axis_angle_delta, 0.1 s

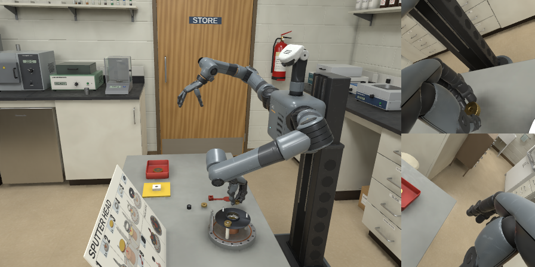R 521 -272 290, 0 -1 -100, 100 0 0, 96, tips 17 -13 122, 29 106 123, 6 107 125, -18 107 121. L 380 315 44, 1 -1 -100, 83 56 0, 15, tips 17 -28 124, 25 -62 125, 6 -58 125, -13 -41 57. Base. Camera 636 1342 681, -10 -94 -33, -99 10 2

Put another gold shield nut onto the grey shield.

right position: 0.0 0.0 0.0
left position: 0.0 0.7 1.6; rotation: 0.00 0.00 1.00 8.8; gripper: 0.0; thumb: 0.2 -1.7 -0.5; index: -0.1 0.9 -0.3; middle: 0.0 0.8 -0.3; ring: 0.0 -0.2 -0.1
base: 0.0 0.0 0.0
